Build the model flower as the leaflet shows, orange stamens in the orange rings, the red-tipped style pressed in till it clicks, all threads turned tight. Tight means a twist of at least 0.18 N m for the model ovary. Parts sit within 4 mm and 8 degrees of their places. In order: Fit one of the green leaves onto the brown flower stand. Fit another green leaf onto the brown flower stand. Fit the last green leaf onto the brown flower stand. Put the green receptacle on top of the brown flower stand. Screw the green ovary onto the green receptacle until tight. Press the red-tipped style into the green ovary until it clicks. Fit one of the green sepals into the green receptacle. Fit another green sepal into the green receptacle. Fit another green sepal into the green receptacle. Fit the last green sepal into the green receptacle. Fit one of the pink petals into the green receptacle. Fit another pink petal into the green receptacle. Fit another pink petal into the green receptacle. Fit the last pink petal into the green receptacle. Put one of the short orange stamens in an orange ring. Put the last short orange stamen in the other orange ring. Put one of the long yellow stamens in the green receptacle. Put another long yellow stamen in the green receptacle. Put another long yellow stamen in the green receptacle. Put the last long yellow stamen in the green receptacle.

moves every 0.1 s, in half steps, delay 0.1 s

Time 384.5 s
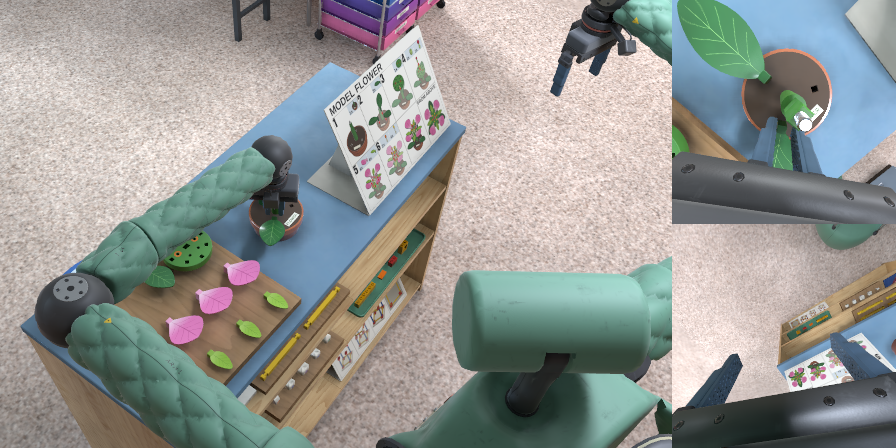C550 R635717530500600500420500440110e728705457 L481799507501598517600500496019e412730391

L500380498e509444506
L491374494500496500500e506438499
L475376484500488500500e500444490
L446394471500478500500e486452470
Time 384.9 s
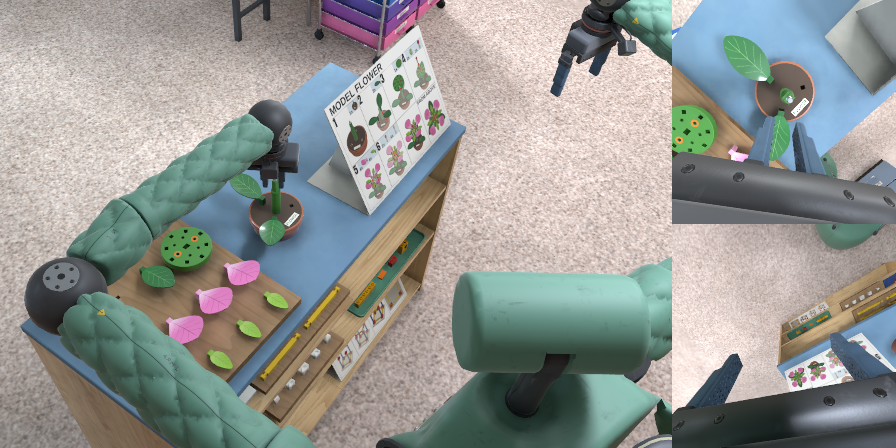C550 R635717530500600500420500440110e728706457 L481774507501598518600500497024e412717390

L415426456500468500500e473466450
L397466449502462500500e465486439
L395510448502458500500e463510440
L395542448502456502500e463526440
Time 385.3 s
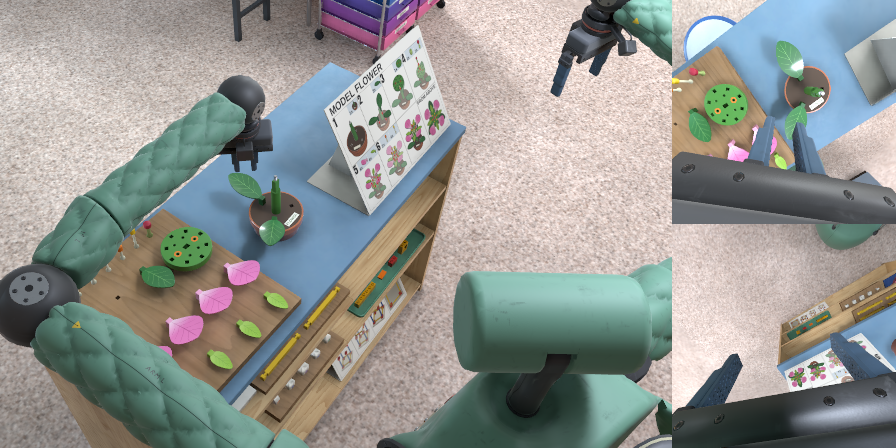C550 R634717529500600500420500440110e728706457 L464758499497598518598500519024e405709377

L401562449500458502500e468532447
L402568451500456502500e470538446
L404568452502458502500e475534452
L401570449502456502500
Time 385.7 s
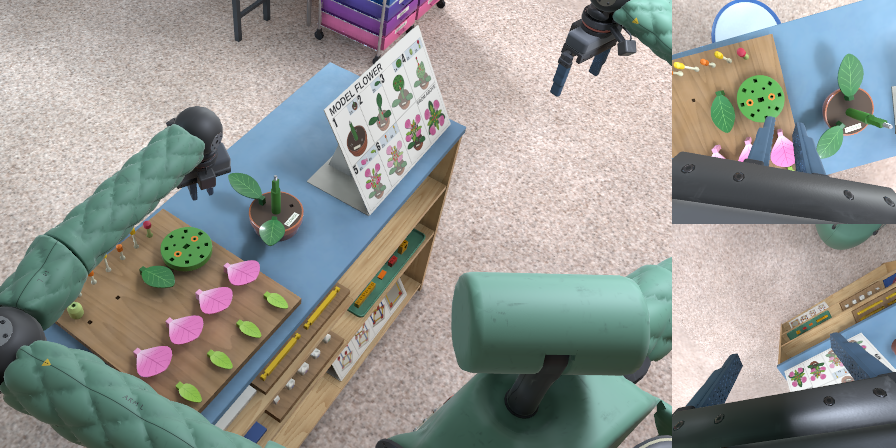C550 R635717530500600500420500440110e728706457 L442770488490598517587500550024e397714362

L401568447502456502500
L403572448500460502500
L413570455500468500500e488532466
Re492506514 L428570464500478500500
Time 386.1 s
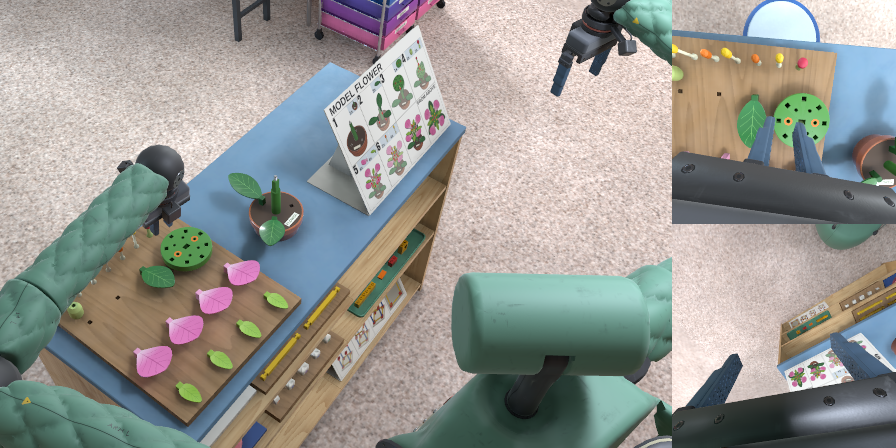C550 R634717529500600500420500440110e728706457 L421786478484598514567500574024e391722349

L453568476500490502500
L477560486500496502500
L488552490
L495534497
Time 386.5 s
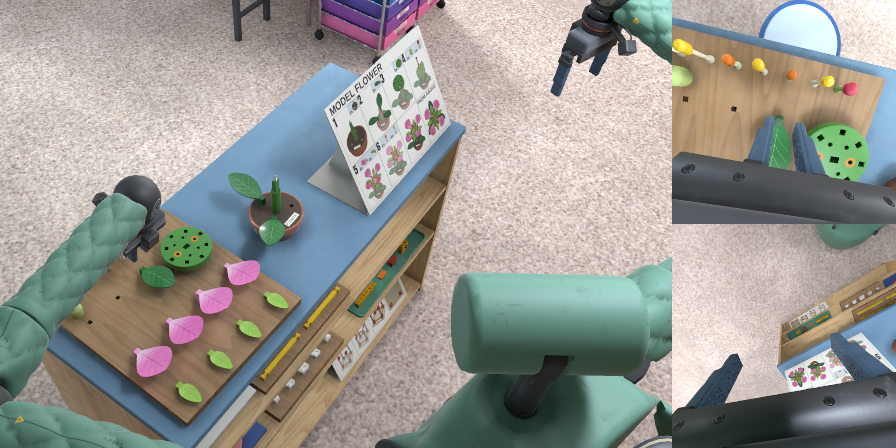C550 R635717529500600500420500440110e729705456 L410801472483598512558500581024e389728344

L500520498
L501512496
hold
hold
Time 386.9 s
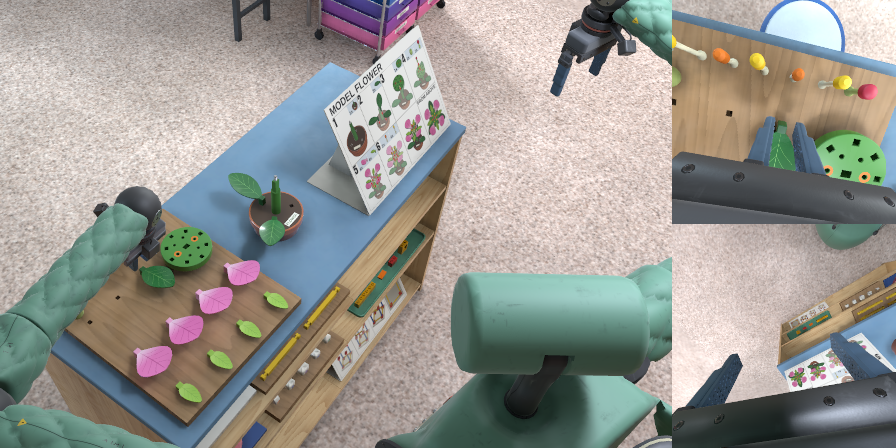C550 R634717530500600500420500440110e728705456 L409807472482598512558500581024e389731344

hold
L500510498502500500500
L500522498
L500524498
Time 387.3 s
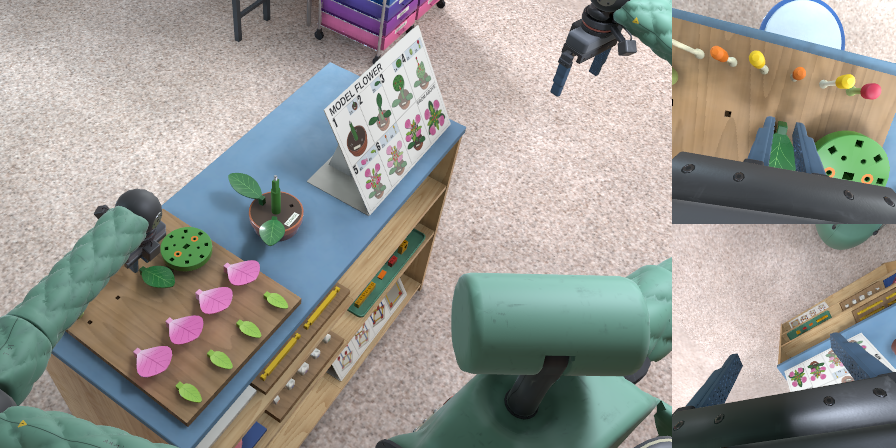C550 R635717530500600500420500440110e728705456 L409809472483598513558500581024e389731344

L500518500
L500514498
L499510496
L499506496
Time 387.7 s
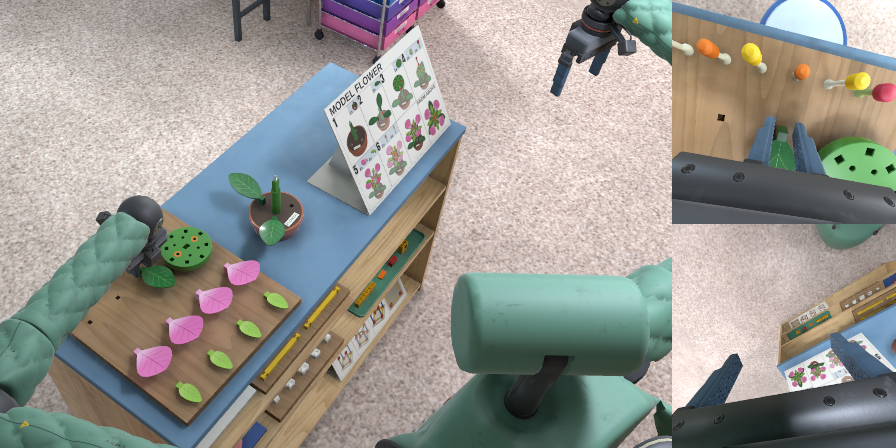C550 R635717530500600500420500440110e728705456 L409814472482598513558500581024e390734344

L502502498500500500476
hold
hold
hold
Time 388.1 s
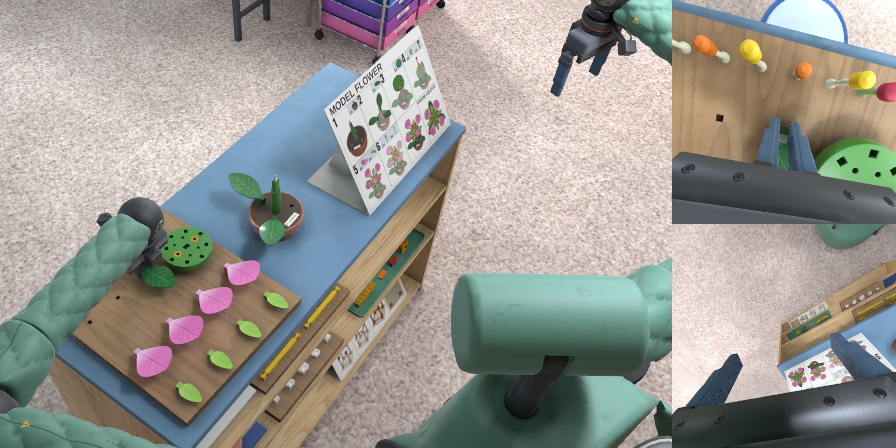C550 R634717530500600500420500440110e728705456 L409815472482598513558500581012e390734344

L500496498
L500490498
L500482498
L500476498
L500472498
L500460498
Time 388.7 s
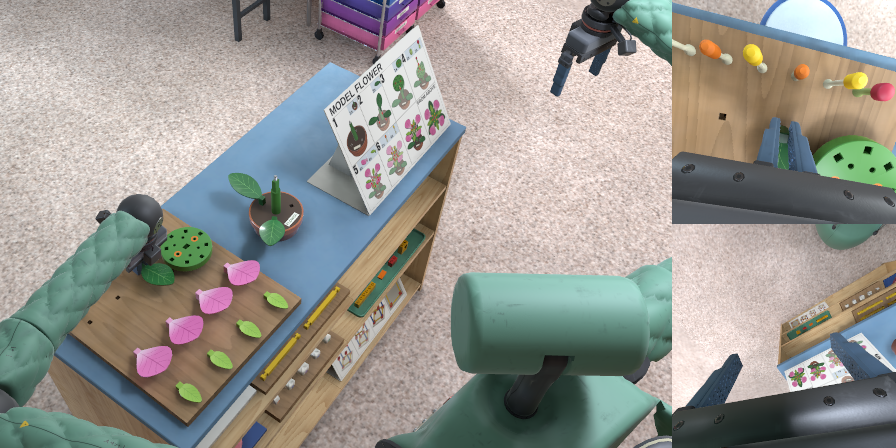C550 R635717530500600500420500440110e728705456 L409812472482598513558500581012e390733344

L500444498
L502420498e504462509
Re491512518 L509400503500496500500
L531396517500490500500
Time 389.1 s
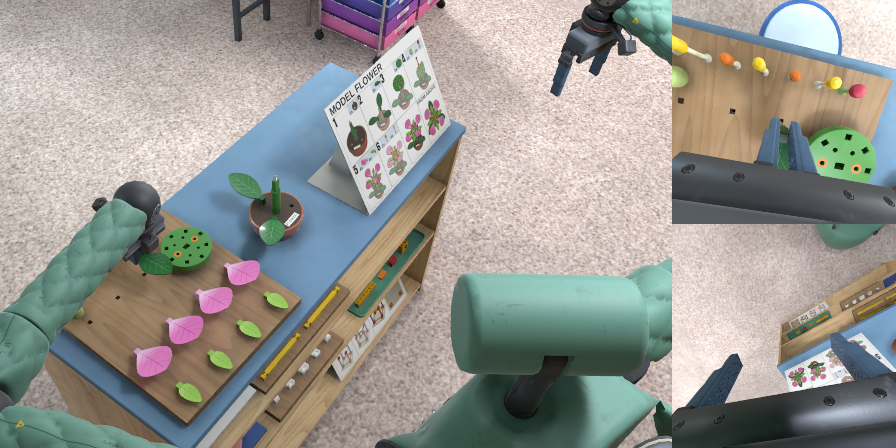C550 R634717530500600500420500440110e728706457 L410800472482598513558500581012e389728343

L556400530500482498500
L572416538498474498500
L577416545500468498500
L582416546500464498500
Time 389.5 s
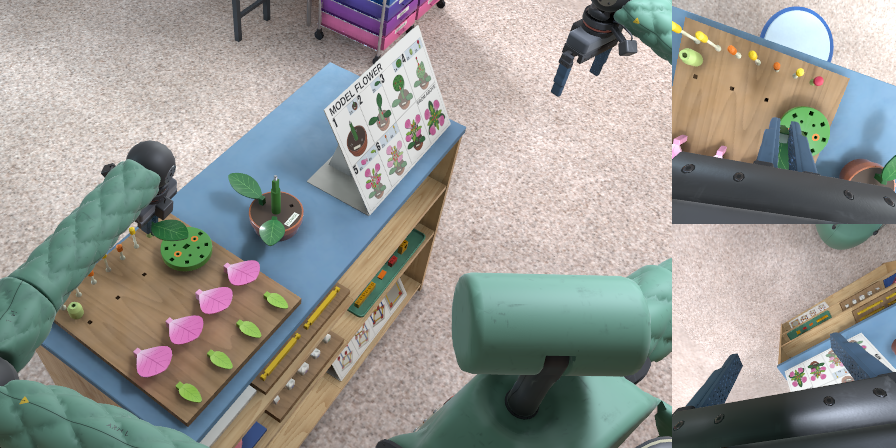C550 R635717529500600500420500440110e728705456 L420780478482598510547500588012e393718352

L579418543500464498500
L581418542500464498500e549454589
L581418542500462498500
L581414544500462498500
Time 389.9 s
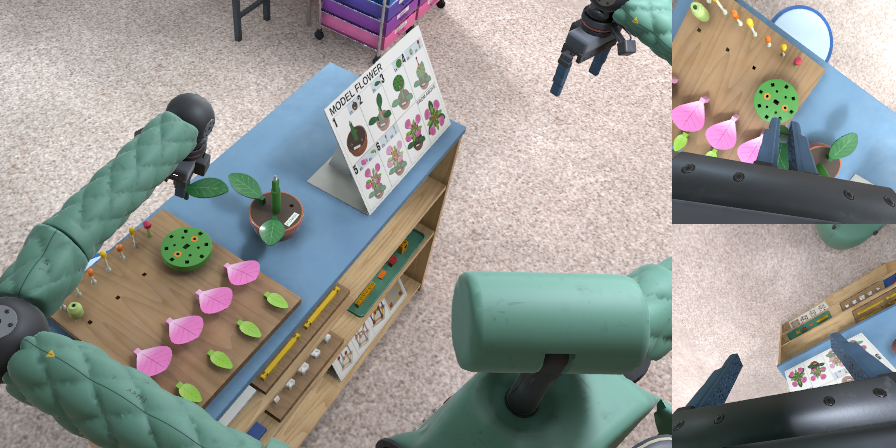C550 R634717530500600500420500440110e728705457 L438762489481598505522500598012e401709368

L579420543500464498500
L579420543500464500500e566460584
L583420544502464500500e572456583
L585428546502464498500e576464584
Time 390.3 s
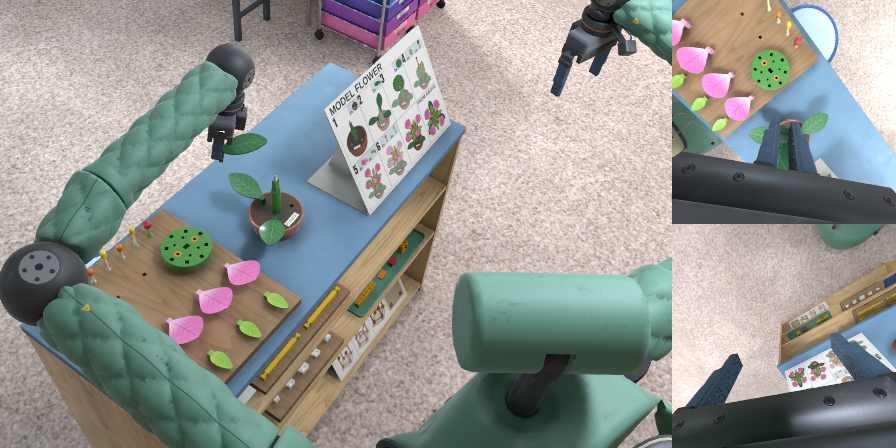C550 R635717530500600500420500440110e728706457 L456745499481598499493500600012e413698385

L590442549502464498500e580474585
L597480552502466498500e583492589
L597518554502468498500e581512587
L577560545500476500500e564536574
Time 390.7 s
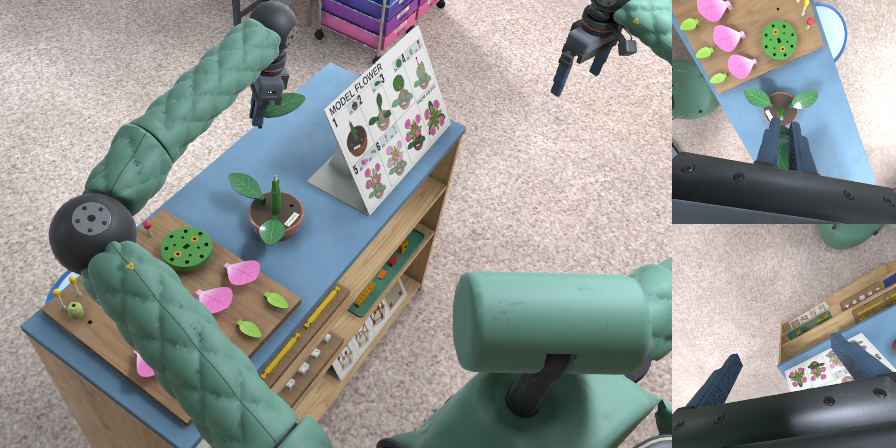C550 R635717529500600500420500440110e728706457 L476734511483598494466500594012e428691400

L554590531500484500500e543552557
L529610513502492498500e519564539
L510618500e502570522
L499620494502500500500e499572518
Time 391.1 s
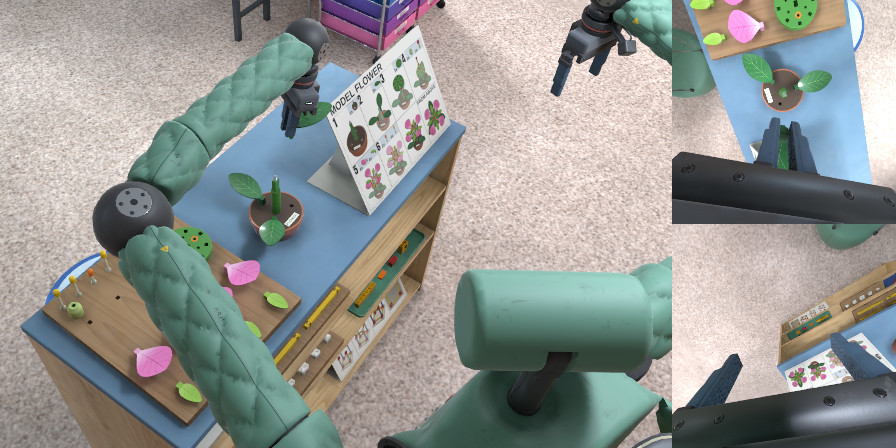C550 R635717530500600500420500440110e728706457 L489752519485598492454500589012e436700411

L499622496e504570520
L502614498e508566521
L502610498e507566517
L500596498
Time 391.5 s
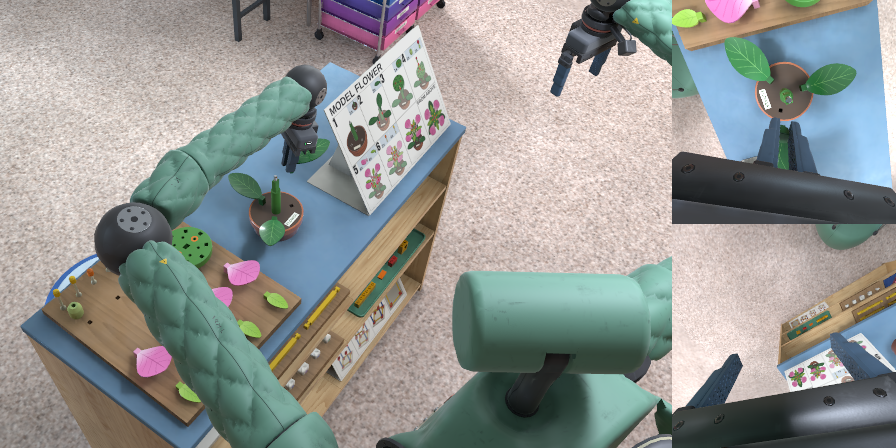C550 R635717529500600500420500440110e728706457 L489779518485599492454500589012e434713413

L500572498
L499552496
L499540496
L499524496
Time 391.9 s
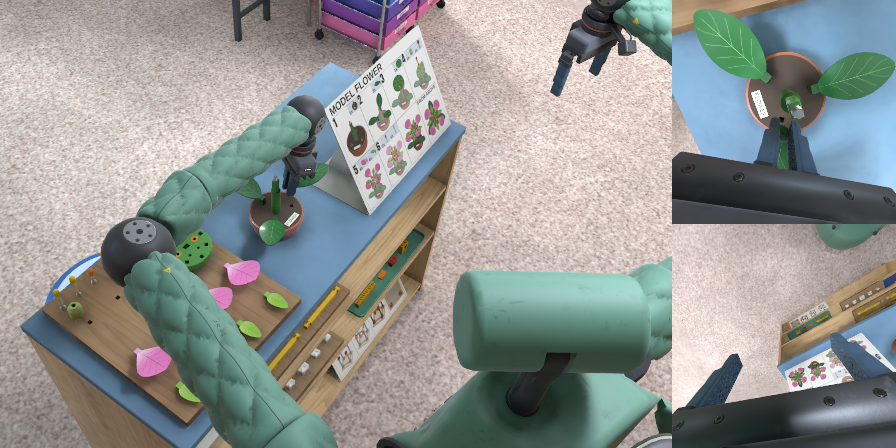C550 R635717530500600500420500440110e728706457 L489797518485599492454500589012e434723414

L499516496
hold
L500498498
hold
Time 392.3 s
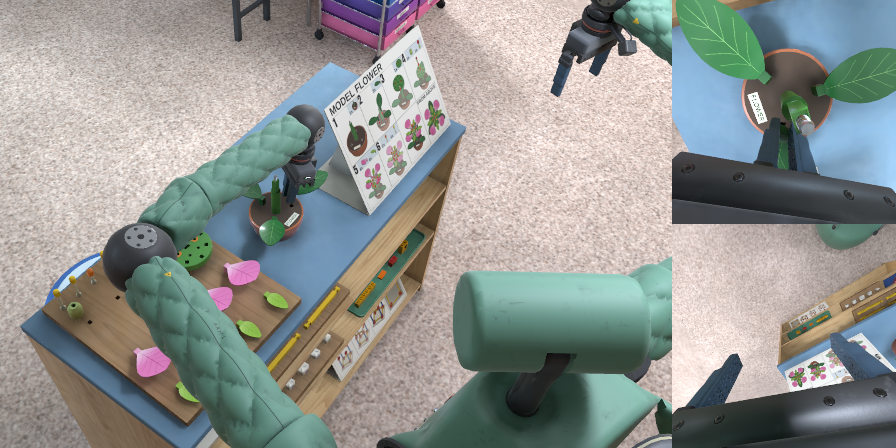C550 R635717530500600500420500440110e728706457 L489801518485599492454500589012e433726414

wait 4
L499496496
hold
hold
hold
L500504498500498500500
L500512498e517508515
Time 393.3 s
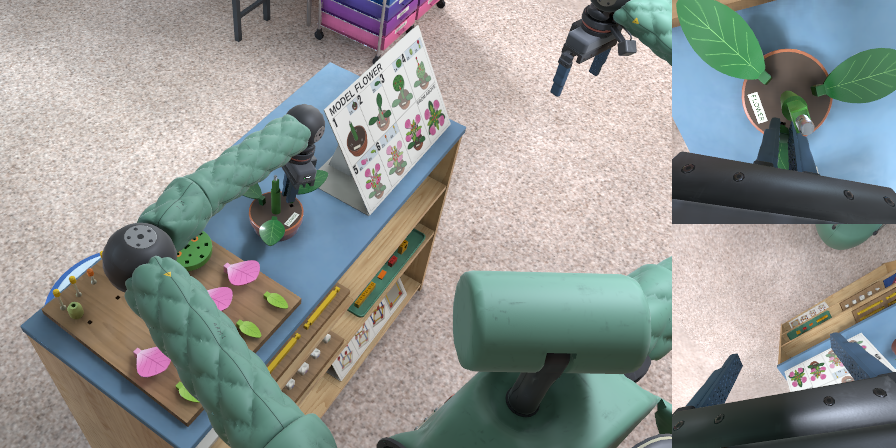C550 R635717530500600500420500440110e728706457 L489801518485599493454500589012e433726414

L500514498e517508515
L500510498e515514514
Re494504511 L500512498
L499512496
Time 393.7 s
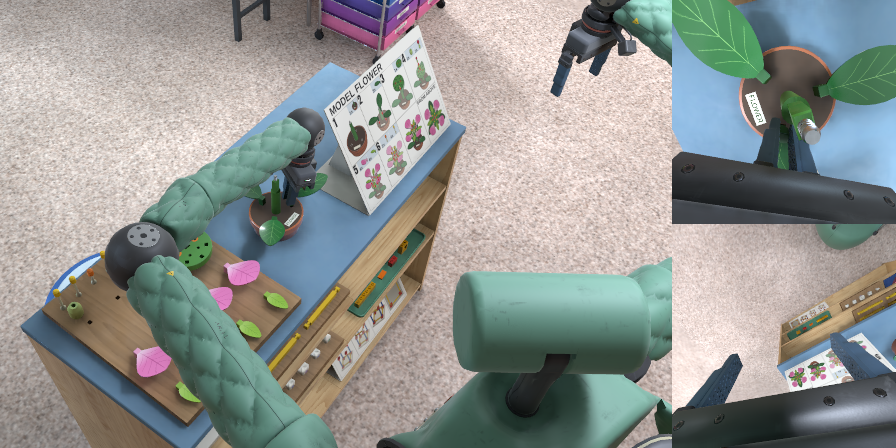C550 R635717530500600500420500440110e728706457 L489804519485598492453500588012e434727414

L499510496
L500508498
L500504498
L499502496
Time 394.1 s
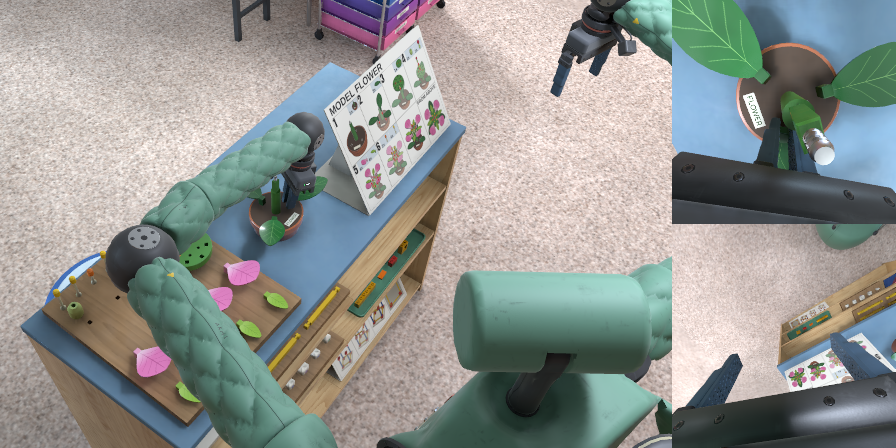C550 R635717529500600500420500440110e728705457 L489807519485599492453500588012e434728415

hold
hold
hold
L500496498500500500510
L500498498500500500507
